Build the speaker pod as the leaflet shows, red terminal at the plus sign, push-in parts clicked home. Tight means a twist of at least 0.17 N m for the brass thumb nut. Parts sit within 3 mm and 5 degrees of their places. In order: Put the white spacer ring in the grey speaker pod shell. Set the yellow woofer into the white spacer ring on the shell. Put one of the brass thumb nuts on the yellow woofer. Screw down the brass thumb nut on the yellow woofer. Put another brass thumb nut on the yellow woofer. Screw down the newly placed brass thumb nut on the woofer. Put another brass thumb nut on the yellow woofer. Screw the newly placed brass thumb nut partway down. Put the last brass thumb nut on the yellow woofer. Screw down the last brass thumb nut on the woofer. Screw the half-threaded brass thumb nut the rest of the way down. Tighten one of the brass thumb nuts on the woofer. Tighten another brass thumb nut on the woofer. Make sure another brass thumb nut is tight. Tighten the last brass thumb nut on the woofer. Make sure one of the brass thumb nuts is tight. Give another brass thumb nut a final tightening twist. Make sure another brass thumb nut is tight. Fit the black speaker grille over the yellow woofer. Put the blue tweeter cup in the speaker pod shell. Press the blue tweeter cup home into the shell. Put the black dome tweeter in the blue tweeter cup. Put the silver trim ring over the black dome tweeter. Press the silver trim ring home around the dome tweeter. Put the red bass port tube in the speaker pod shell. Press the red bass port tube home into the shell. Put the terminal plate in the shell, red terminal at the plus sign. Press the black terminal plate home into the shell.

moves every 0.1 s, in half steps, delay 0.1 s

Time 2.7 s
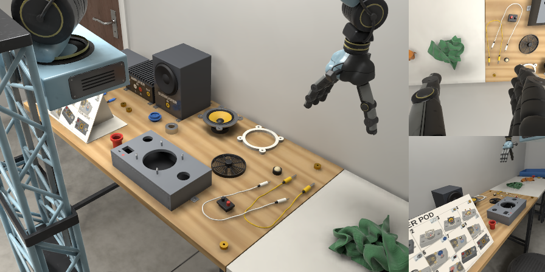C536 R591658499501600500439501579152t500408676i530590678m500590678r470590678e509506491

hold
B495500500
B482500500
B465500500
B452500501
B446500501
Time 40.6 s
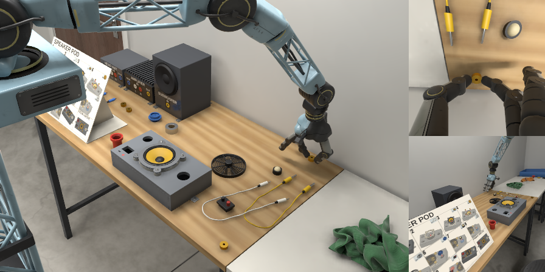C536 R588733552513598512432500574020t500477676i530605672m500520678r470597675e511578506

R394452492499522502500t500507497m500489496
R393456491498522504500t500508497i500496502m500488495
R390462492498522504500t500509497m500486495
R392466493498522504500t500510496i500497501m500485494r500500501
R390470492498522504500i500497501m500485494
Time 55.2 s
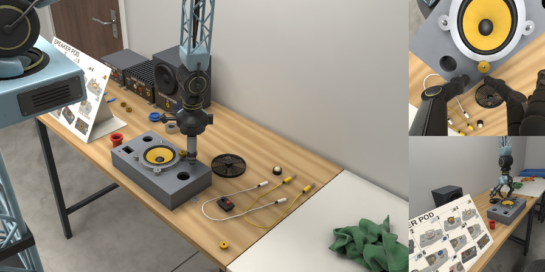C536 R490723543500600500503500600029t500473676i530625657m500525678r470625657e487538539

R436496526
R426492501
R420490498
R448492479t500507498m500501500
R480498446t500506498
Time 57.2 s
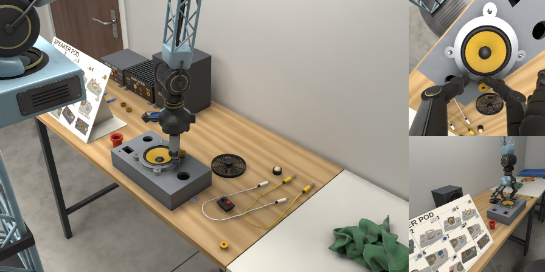C536 R477722538499600500502500600033t500473676i530625657m500529678r470625657e487538539

R590510502t500499500
R563508522m500491498
R522500554m500496499
R467496557
R435496528
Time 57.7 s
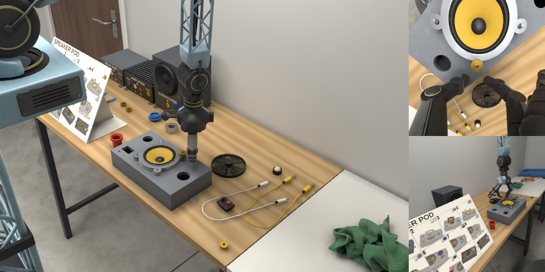C536 R488723547500600500503500600030t500472676i530625657m500525678r470625657e485538542

R426494501m500501500
R422490499t500505499
R448492479t500508498e504496491
R476498446t500508498
R510504445
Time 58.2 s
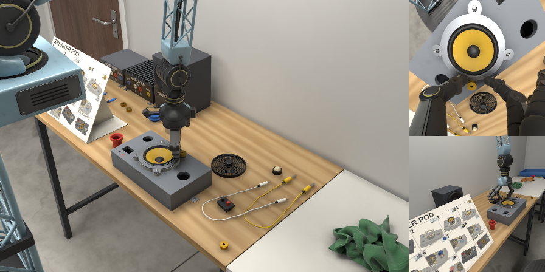C536 R475722542501600500502500600031t500471676i530625657m500526678r470625657e484537543

R548508475
R572510498t500500501
R588510499m500496500
R561506521m500491499
R521500555t500499500m500496499
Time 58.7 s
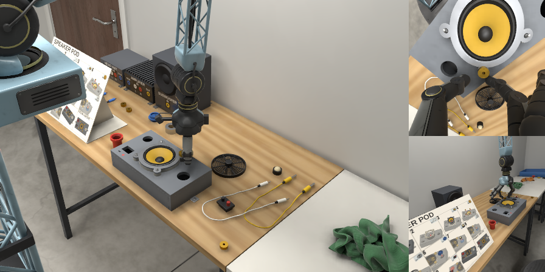C536 R490724539500600500503500600030t500473676i530625657m500526678r470625657e489539537

R470496556m500499500
R436496526m500501500
R424492500
R421490501t500504499
R454492497t500508498
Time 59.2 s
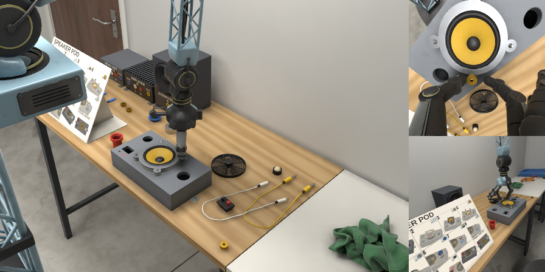C536 R479723546501600500502500600036t500466677i530625657m500525678r470625657e482537546

R483498476t500509498
R515500470
R535500479
R532500498t500501500
Rt500499500
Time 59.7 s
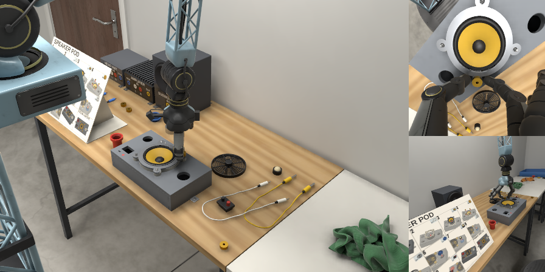C536 R481723542500600500502500600028t500474676i530625657m500526678r470625657e485537542

Rt500498500
R501500498
hold
R491500500
R474498498
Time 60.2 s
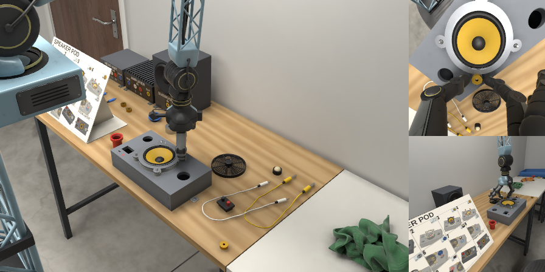C536 R481723542500600500503500600030t500472676i530625657m500526678r470625657e485537542

R463498488
R466498474
R494500472
R523506485
R554510495m500492498
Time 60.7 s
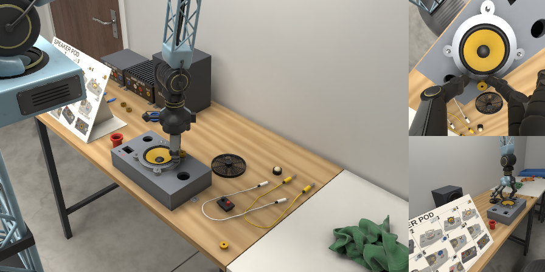C536 R478723538500600500503500600035t500472676i530625657m500531679r470625657e486538540

R579508494m500492498
R575506506m500490498
R543504544m500490498
R493498564m500499500
R448496541m500502501
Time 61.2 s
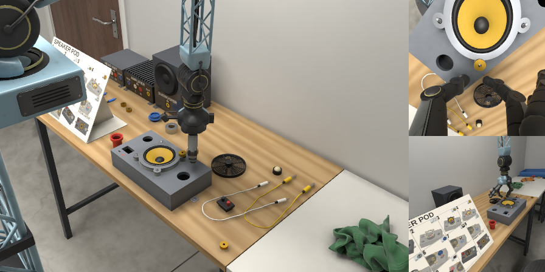C536 R489724546500600500503500600027t500472676i530625657m500522677r470625657e486539541

R428494506
R424492500t500501500
R432492493t500506499m500501500
R460494460t500508499e519498471
R499500439t500507499
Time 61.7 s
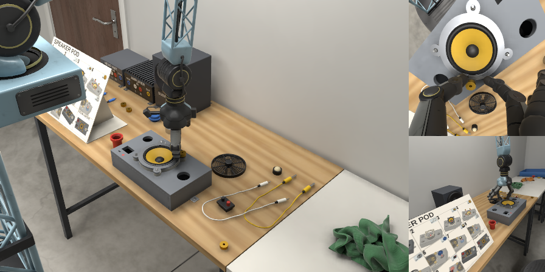C536 R476722544502600500502500600032t500470677i530625657m500525678r470625657e482537545

R530506457t500505499
R564508489t500501499
R583510499t500499500
R579510508m500492499
R545502540m500493499
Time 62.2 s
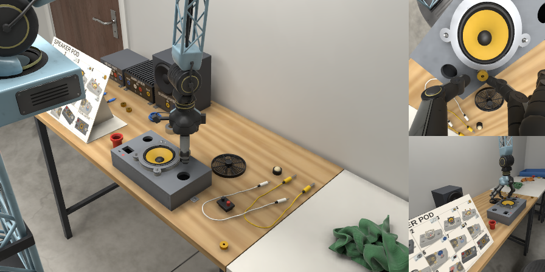C536 R488724539500600500502500600030t500473676i530625657m500527678r470625657e489539536

R495496560m500498500
R448496541
R427496508m500501500
R424492500
R428490491
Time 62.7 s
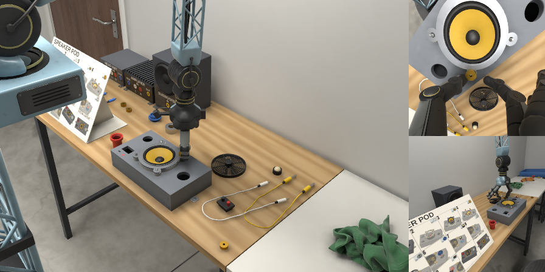C536 R480723545500600500502500600035t500466677i530625657m500525678r470625657e483538545

R460494460t500507498
R500500442
R531506460t500505499
R566508488t500501500
R582510496
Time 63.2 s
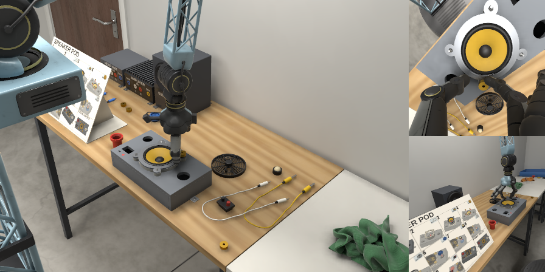C536 R480723539500600501502499600036t500473676i530625657m500533679r470625657e487538539

R574508508m500492498
R544502542m500493498
R495498560m500498500
R448498541
R427494508
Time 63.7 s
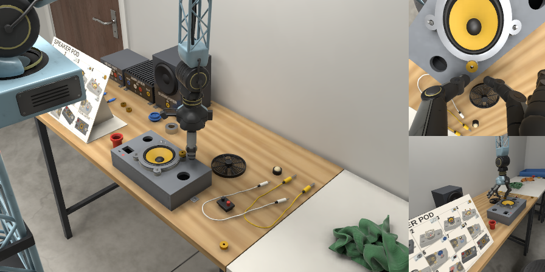C536 R486724547500600500503500600030t500472676i530625657m500525678r470625657e485538543

R424490500
R432490502
R470496488t500507498
R506502470
R527500473t500506499
